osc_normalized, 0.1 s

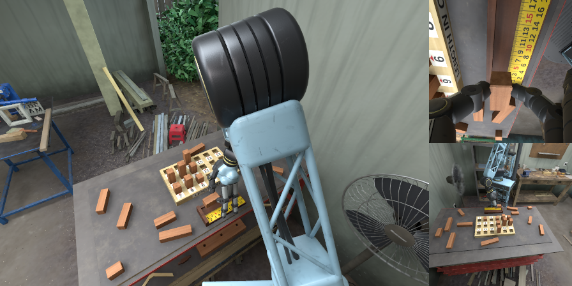R 506 186 115, -18 30 -94, -83 -55 -2, 25, tips 0 -25 175, 30 102 174, 0 23 177, -30 95 176. Base. Camera 25 202 822, 76 -1 -65, -2 -100 0

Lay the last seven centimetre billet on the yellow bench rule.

[-0.004, 0.003, -0.077, -0.001, 0.009, -0.013, 0.87, 0.000, 0.000, 0.000, 0.000, 0.000, 0.000, 0.000, 0.000, 0.000, 0.000, 0.000, 0.000, 0.000, 0.000, 0.000]
